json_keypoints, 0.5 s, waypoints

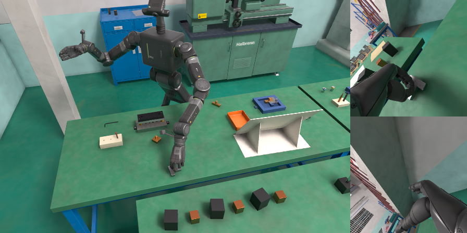R 523 -280 476, 56 82 13, 81 -57 11, 96, tips 15 -12 123, 21 106 124, 4 106 125, -13 107 122, -28 104 102. L 620 518 37, 0 0 -100, -94 -35 0, 4, tips 15 -37 125, 24 -55 125, 6 -58 125, -9 -40 61, -21 -40 55. Base. Camera 1266 973 1081, -63 -43 -65, -55 83 -2
{"right": {"points": [455.8, -378.3, 460.2, 475.3, -246.9, 470.1, 569.8, -313.0, 482.6], "thumb": [14.9, -12.0, 123.1], "index": [21.1, 105.7, 124.2], "middle": [3.9, 106.3, 125.3], "ring": [-12.6, 106.7, 121.6], "little": [-28.1, 104.4, 102.2]}, "left": {"points": [620.0, 518.2, 157.3, 608.3, 513.7, 37.3, 631.1, 522.2, 37.2], "thumb": [14.9, -36.9, 124.5], "index": [24.2, -55.0, 125.4], "middle": [6.3, -57.5, 125.4], "ring": [-9.5, -39.9, 60.9], "little": [-20.8, -40.0, 54.6]}, "base": [0.0, 0.0, 0.000]}

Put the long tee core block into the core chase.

{"right": {"points": [455.8, -378.2, 460.3, 475.3, -246.7, 470.3, 569.8, -312.9, 482.7]}, "left": {"points": [619.5, 519.7, 168.6, 609.9, 515.8, 48.6, 628.6, 522.8, 48.6], "thumb": [16.6, -54.4, 118.4], "index": [21.9, -46.9, 122.2], "middle": [5.8, -48.4, 121.7], "ring": [-9.5, -39.9, 58.8], "little": [-19.9, -37.8, 54.4]}, "base": [-0.1, 0.1, 0.000]}
